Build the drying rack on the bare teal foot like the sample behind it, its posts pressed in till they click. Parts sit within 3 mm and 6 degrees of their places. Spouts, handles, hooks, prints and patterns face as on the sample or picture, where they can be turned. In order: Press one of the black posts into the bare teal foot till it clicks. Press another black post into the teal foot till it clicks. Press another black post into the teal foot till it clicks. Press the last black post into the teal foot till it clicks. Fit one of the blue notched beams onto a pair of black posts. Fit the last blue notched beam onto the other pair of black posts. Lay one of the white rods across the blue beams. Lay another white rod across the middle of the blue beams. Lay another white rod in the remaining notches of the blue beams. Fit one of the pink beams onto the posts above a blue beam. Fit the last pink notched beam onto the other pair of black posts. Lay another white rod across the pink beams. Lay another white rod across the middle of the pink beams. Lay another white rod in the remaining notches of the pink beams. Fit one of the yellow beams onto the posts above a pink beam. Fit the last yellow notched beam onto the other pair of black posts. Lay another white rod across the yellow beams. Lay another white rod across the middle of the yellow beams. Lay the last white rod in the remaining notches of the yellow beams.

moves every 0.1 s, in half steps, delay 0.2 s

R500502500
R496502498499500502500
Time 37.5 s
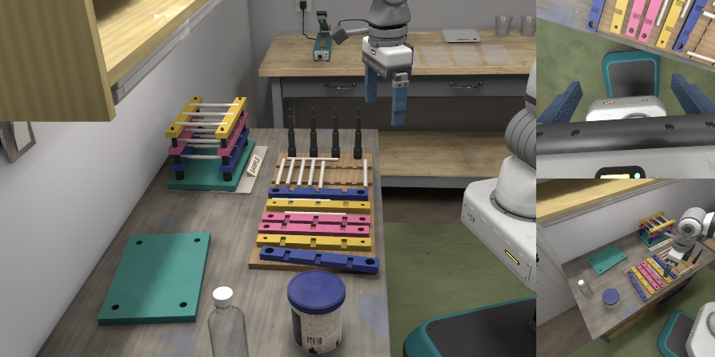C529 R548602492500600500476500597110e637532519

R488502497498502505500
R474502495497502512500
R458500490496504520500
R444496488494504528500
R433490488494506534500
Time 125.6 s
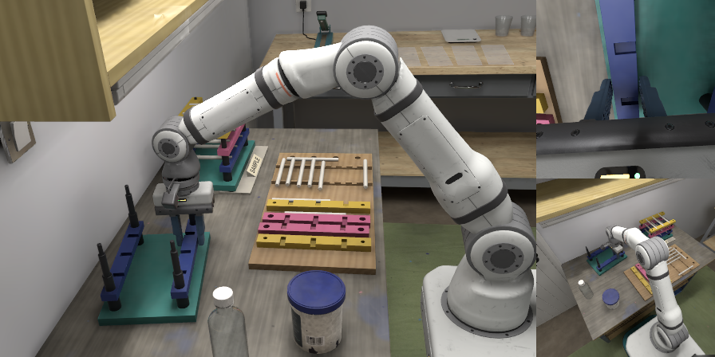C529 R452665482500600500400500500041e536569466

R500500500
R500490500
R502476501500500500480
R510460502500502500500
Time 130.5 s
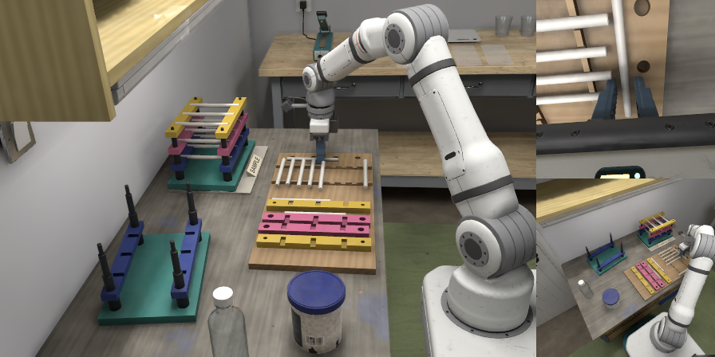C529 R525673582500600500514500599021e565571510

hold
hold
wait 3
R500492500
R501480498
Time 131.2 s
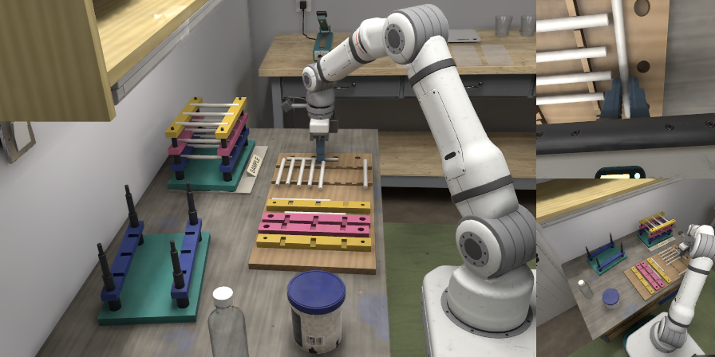C529 R525673582500600500514500599009e565571510

R504472495
R507474488
R512476468
R518478445
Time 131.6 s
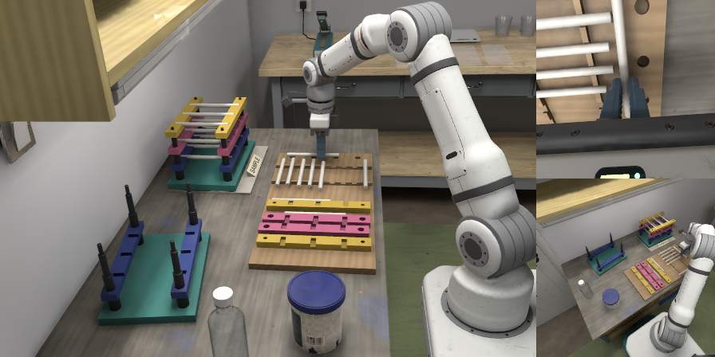C529 R526668581500600500514500599009e566569508

R518474420500498500500
R514470404
R506466393500498500500
R498464392500496500500
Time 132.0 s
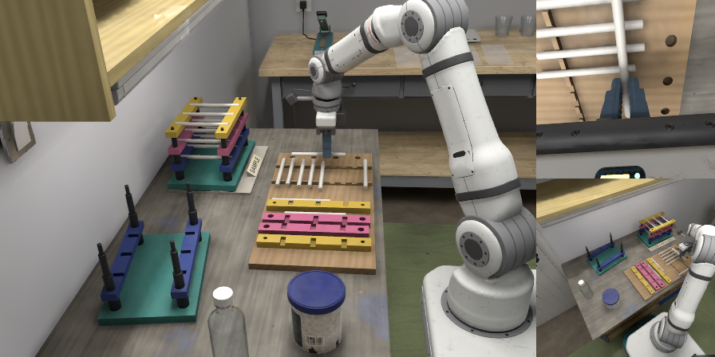C529 R529662566500600500513500599009e572560495

R486464393498496499500
R479464394
R471464398498498499500
R464462399498496499500
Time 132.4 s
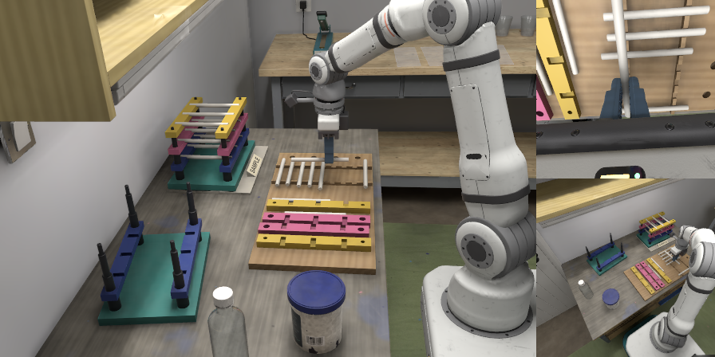C529 R527654544500600500511500599009e578553478

R457464400
R451466404497496501500
R443468407499496502500
R436468408
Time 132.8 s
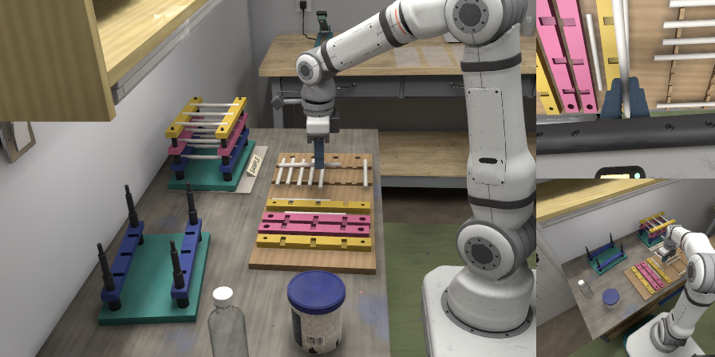C529 R518646523501600500508500600009e583551467

R430472412500498500500
R425476417498496499500
R418482422497496501500
R412484426497496501500
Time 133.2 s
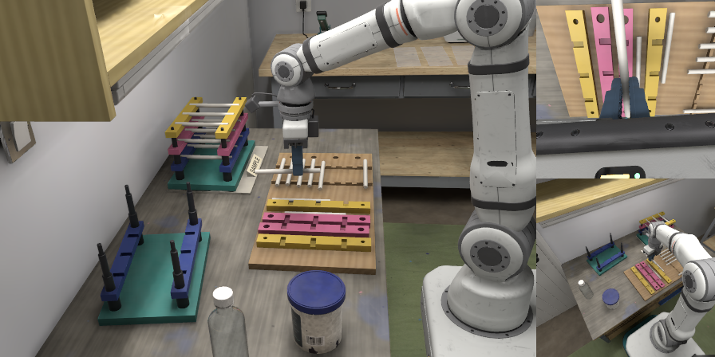C529 R504640505501600501506499600009e582550463

R405490434
R400500440500498500500
R396510448499496502500
R395516456
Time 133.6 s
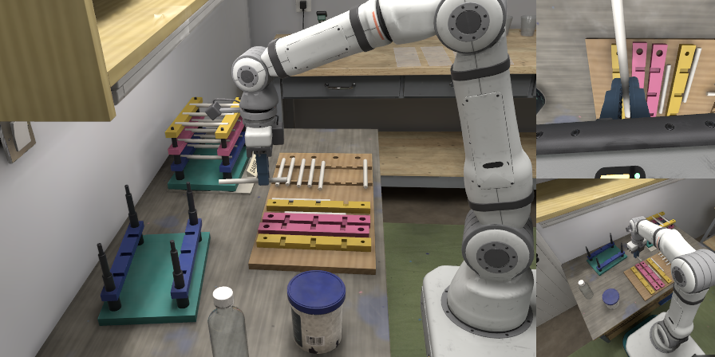C529 R485638491501600500504500600009e571553464

R392526468499498502500
R392538478500498500500
R395550491500496500500
R402556500
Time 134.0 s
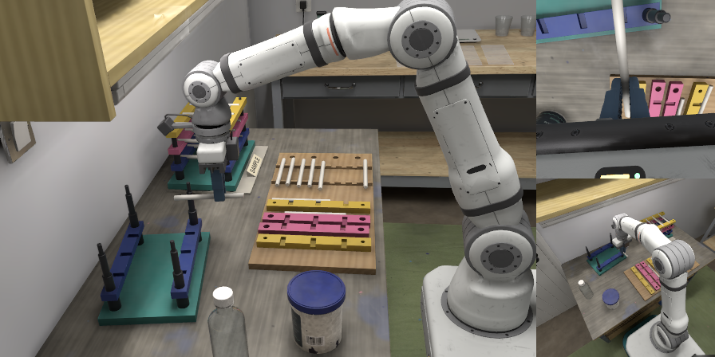C529 R464642484501600500502500600009e552560465

R414556508499498502500
R431554513
R452542514
R472528509
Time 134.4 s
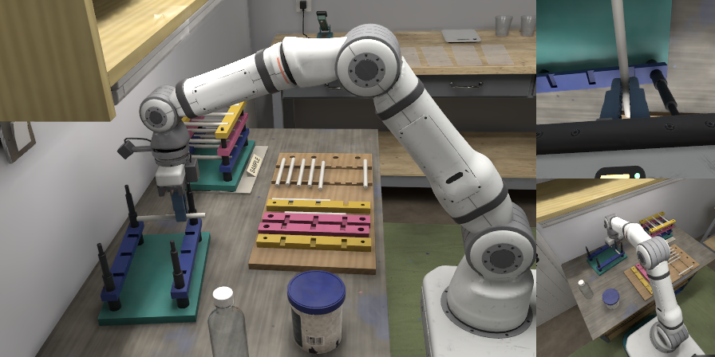C529 R446653485501600500500500600009e534571467

R487512505
hold
hold
hold
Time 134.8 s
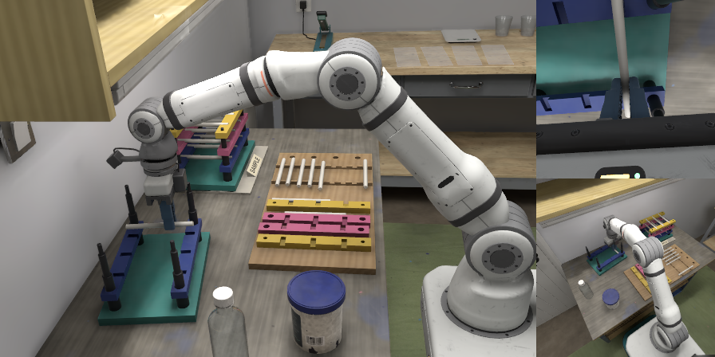C529 R442657486500600500500500600009e530574468

hold
R500510500
R500518500
R500526500
R500528500
R500526500
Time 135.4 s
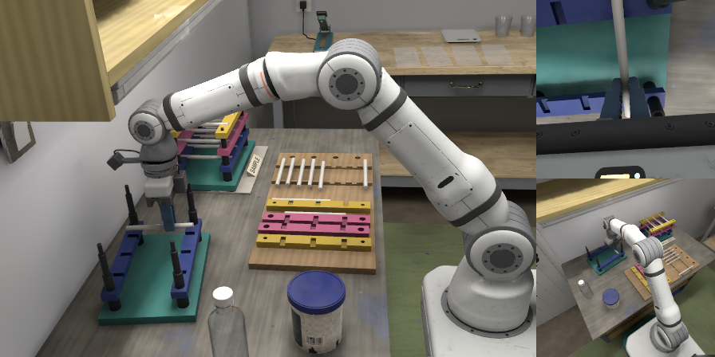C529 R442659486501600500500500600009e530574468

R500520500
R500512500
hold
hold
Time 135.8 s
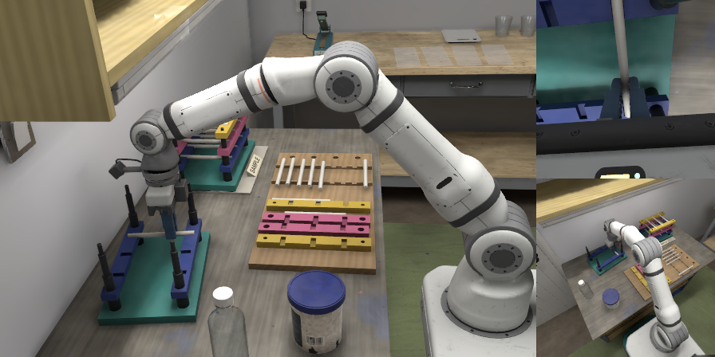C529 R442663486500600500500500600009e529575469

R500504500500500500511
hold
hold
hold
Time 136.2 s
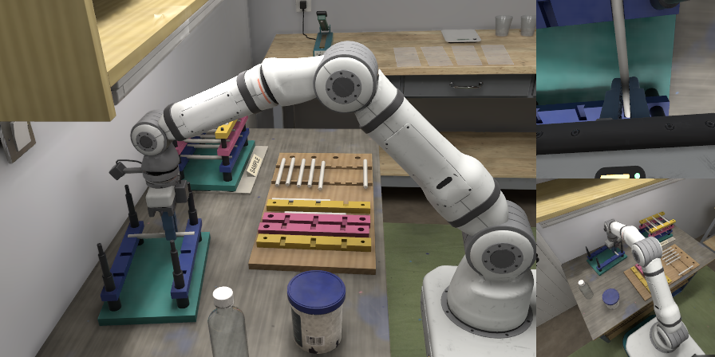C529 R442663486500600500500500600018e529575469

R500500500
R500490500
R500476500
R500452500
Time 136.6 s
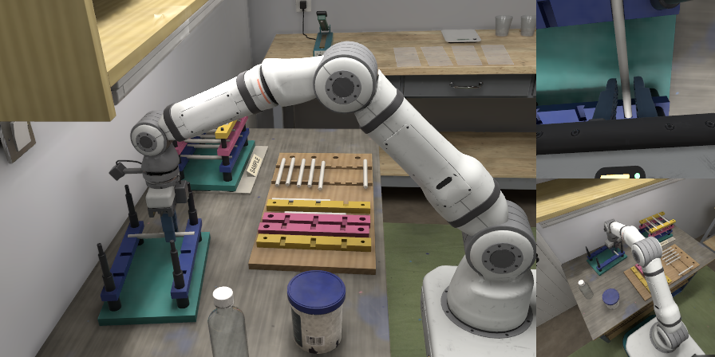C529 R442663486500600500500500600020e529575469

R500434500
R500430500
R504442500
R515464496500498500500
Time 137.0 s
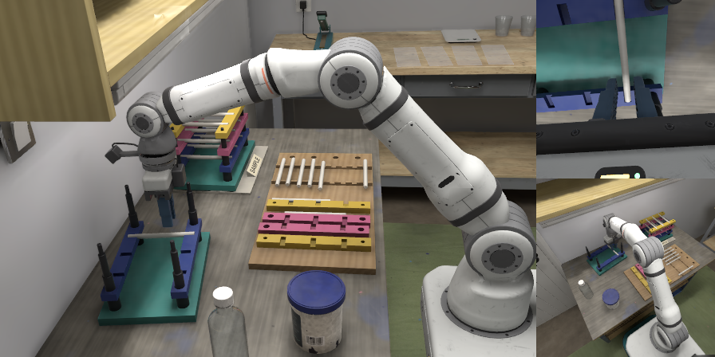C529 R442650486500600500500500600020e532573468

R532480492502496501500
R559490491503490499500
R581496494503482499500
R599498504504474500500
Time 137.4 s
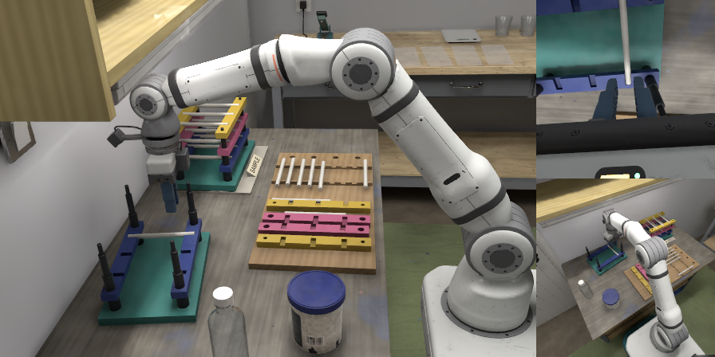C529 R448645485500600501497499600020e538568467

R605500514506468501500
R606502523506464501500
R603504530506464501500
R598506541506464501500
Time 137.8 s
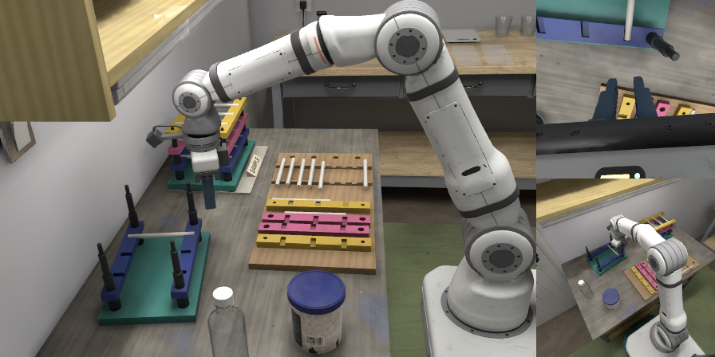C529 R469644487499600504475495597020e557557464

R595506548508462501500
R588508558507462503500
R583510565505464502500
R577512573505464502500
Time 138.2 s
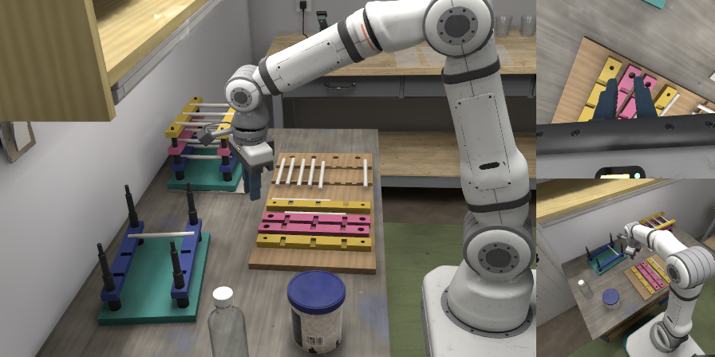C529 R489645497495600508451490586020e574552463

R571512577505464502500
R563514585507464503500
R554518590507462503500
R544520594505462504500
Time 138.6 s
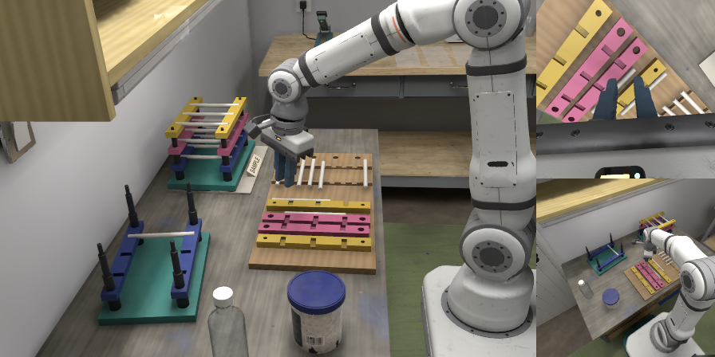C529 R504647513490599510430486570020e583550463

R533520598505462504500
R522522604505464504500
R514524602504464506500
R500526603504462506500
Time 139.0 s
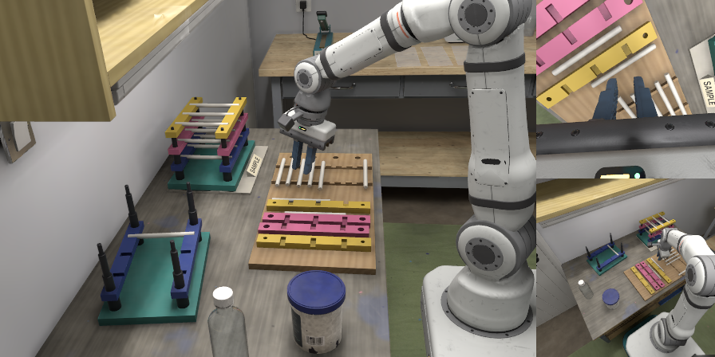C529 R512651533484598509415481549020e581551469

R490528603504462506500
R475530601504464506500
R465530598502470505500
R460530585503478503500
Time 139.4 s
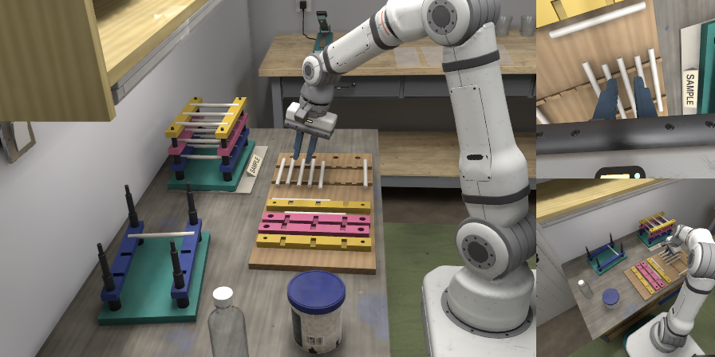C529 R510656554477597505406476525020e573556485

R460528572503486503500
R466520546
R476512529502498501500
R488506512
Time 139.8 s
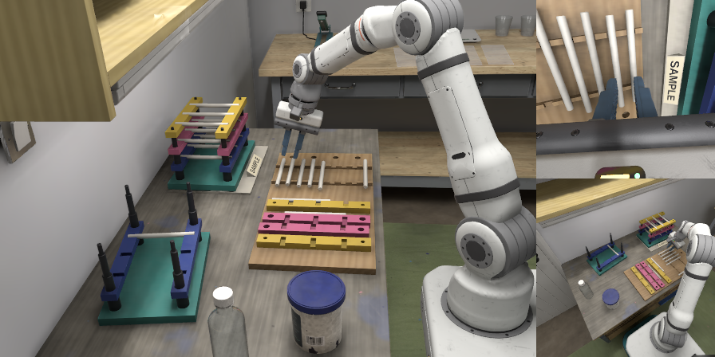C529 R502661569475597503404474514020e565564498

hold
R500502500500500500500
hold
hold
R498512499
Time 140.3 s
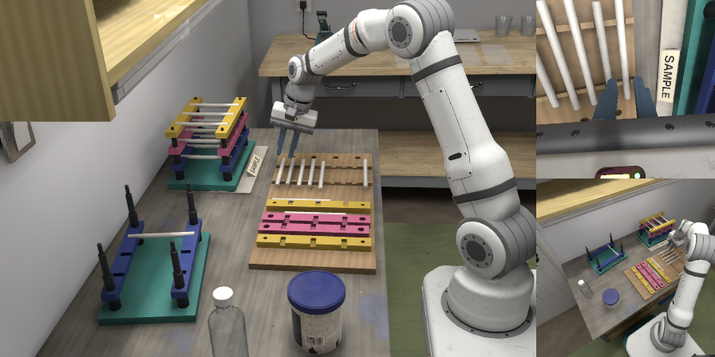C529 R501662571475597504404475513020e564565500

R496524500
R491540500
R489546500
R489542500
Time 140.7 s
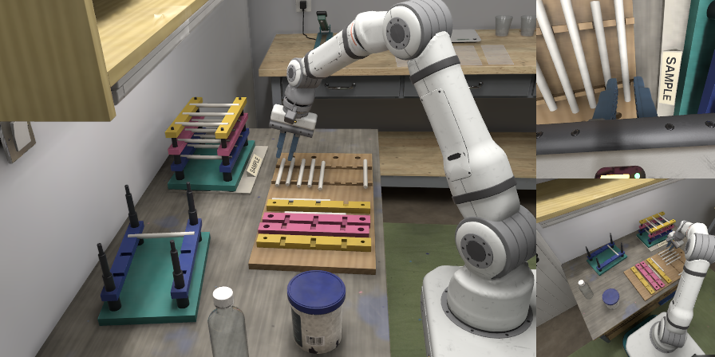C529 R500666571475597504404475513020e563566501

R493528501
R497516501
hold
R500502500
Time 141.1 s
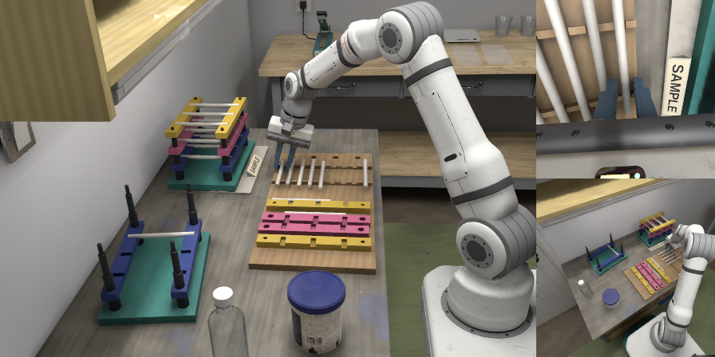C529 R498672571475597503404475513020e561568503

R500502500500500500481
hold
hold
hold
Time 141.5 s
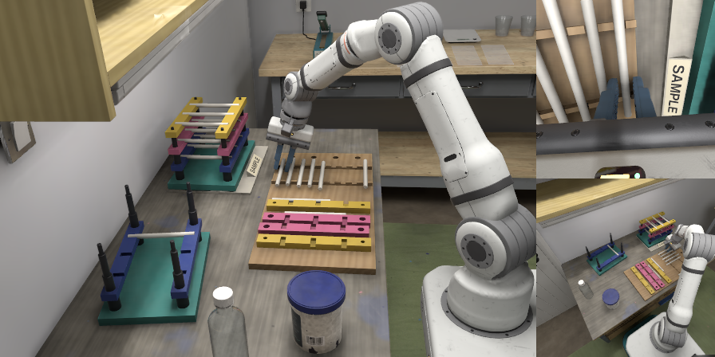C529 R498672571475597504404475513010e561568503

hold
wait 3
R504492502
R507480499
R510472493
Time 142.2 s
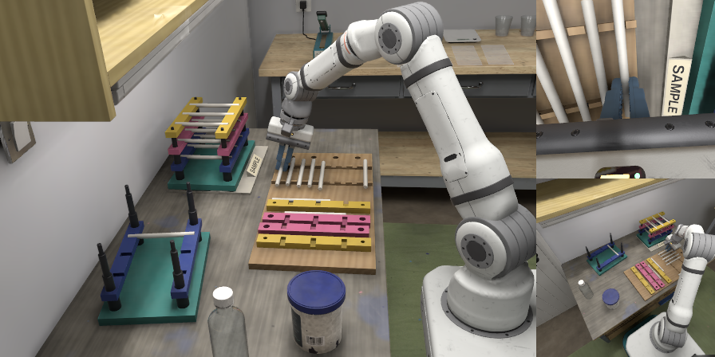C529 R499672571475597503404475513008e561568503

R511472485500502500500
R510476463498506499500
R508478438499510497500
R500480415500520496500
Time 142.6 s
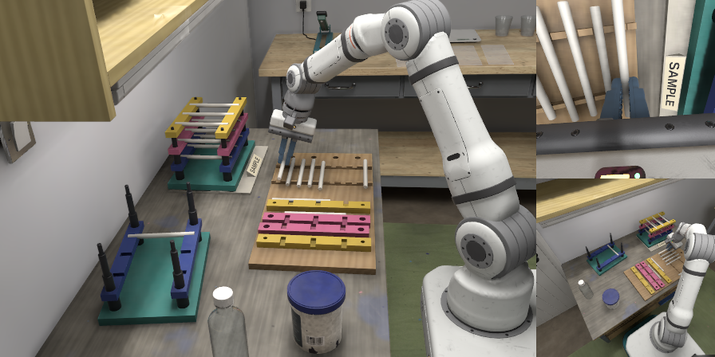C529 R501666568475597504404475515008e564564499

R494480405498528495500
R486480402498534495500
R480482406496538494500
R473484407496538494500
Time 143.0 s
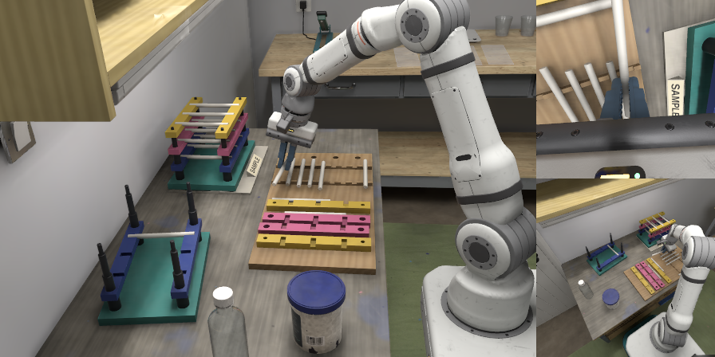C529 R499661549479598508408478533008e568558485

R470486410496538494500
R466486408496538494500
R463486410493538495500
R460488412493538495500
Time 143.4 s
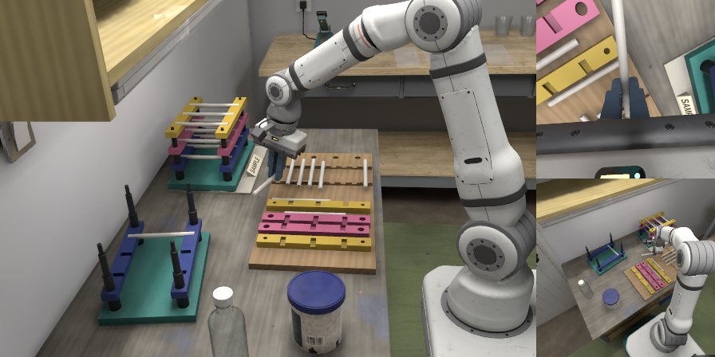C529 R493657530486598511419483557008e568555475

R457490413493538495500
R455490414493538495500
R452492415493538497500
R449492416495538498500
